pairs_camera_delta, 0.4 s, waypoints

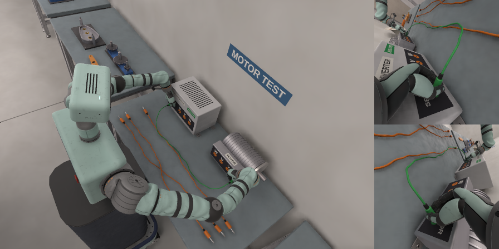R 241 295 1264, 14 60 79, -58 -59 56, 8, tips 17 26 104, 20 47 106, 3 47 105. L -106 -130 1556, -1 40 91, -54 -77 34, 0, tips 16 -36 103, 19 -44 103, 4 -48 105. Base. Camera 1208, 12 -61 -78

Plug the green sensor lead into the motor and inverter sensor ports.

R: position x=+4 y=+0 z=+3 rotation rx=+0.1 ry=+0.1 rz=+0.0 grip=-8 thumb thumb_x=-5 thumb_y=+25 thumb_z=-10 index index_x=-3 index_y=-21 index_z=-10 middle middle_x=+1 middle_y=-7 middle_z=-3 | L: position x=+2 y=+0 z=+0 rotation rx=+0.0 ry=-0.1 rz=-0.1 thumb thumb_x=+0 thumb_y=+1 thumb_z=+0 index index_x=+1 index_y=+0 index_z=+0 middle middle_x=+0 middle_y=-1 middle_z=+0 | base forward=+0 left=+0 turn_left=+0.0
